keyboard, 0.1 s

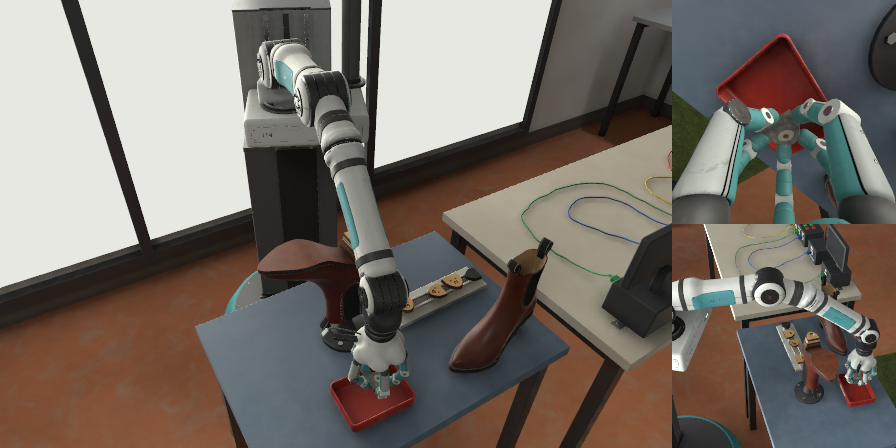R 78 880 613, 0 100 0, 89 0 46, 29, tips 0 -23 146, 25 -7 145, 14 18 146, -13 18 145, -23 -7 146. Base. Camera 951, 0 62 79, 100 0 0

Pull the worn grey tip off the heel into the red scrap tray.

> f11 x15
